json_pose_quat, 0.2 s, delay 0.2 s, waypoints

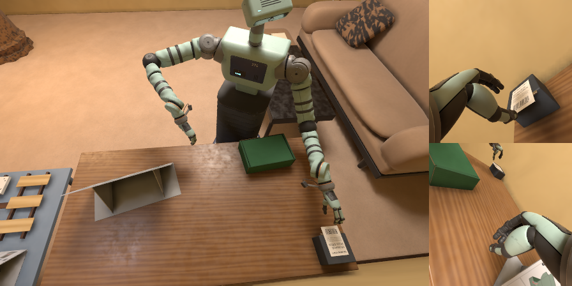R 495 -143 916, 5 8 -100, 54 83 9, 9, tips 13 28 105, 18 50 105, 4 50 105. L 601 567 898, 45 35 -82, -64 -52 -57, 48, tips 13 -9 105, 18 -69 105, 4 -70 105. Base. Camera 976 169 1769, -51 -20 -84, -39 92 2
{"right": {"position": [0.495, -0.143, 0.916], "rotation": [0.011, 0.284, 0.958, 0.042], "gripper": 0.009, "thumb": [0.013, 0.028, 0.105], "index": [0.018, 0.050, 0.105], "middle": [0.004, 0.050, 0.105]}, "left": {"position": [0.601, 0.567, 0.898], "rotation": [0.268, -0.860, 0.413, -0.134], "gripper": 0.048, "thumb": [0.013, -0.009, 0.105], "index": [0.018, -0.069, 0.105], "middle": [0.004, -0.070, 0.105]}, "base": [0.000, 0.000, 0.000]}

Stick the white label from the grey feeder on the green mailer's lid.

{"right": {"position": [0.495, -0.143, 0.917], "rotation": [0.012, 0.288, 0.956, 0.044], "index": [0.018, 0.050, 0.106], "middle": [0.004, 0.049, 0.105]}, "left": {"position": [0.604, 0.573, 0.888], "rotation": [0.268, -0.857, 0.418, -0.136]}}
